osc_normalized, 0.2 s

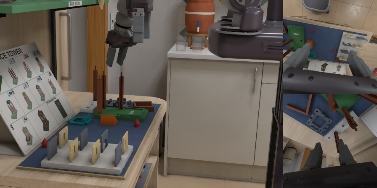R 497 -74 191, 27 -21 -94, 61 79 0, 40. L 337 240 328, 0 0 -100, 0 100 0, 94. Base. Camera 112 1452 467, 18 -95 -25, -98 -19 2

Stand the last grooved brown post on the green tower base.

[0.079, -0.061, 0.006, -0.002, -0.010, 0.220, 0.15, 0.000, 0.000, 0.000, 0.000, 0.000, 0.000, -1.00, 0.000, 0.000, 0.000]
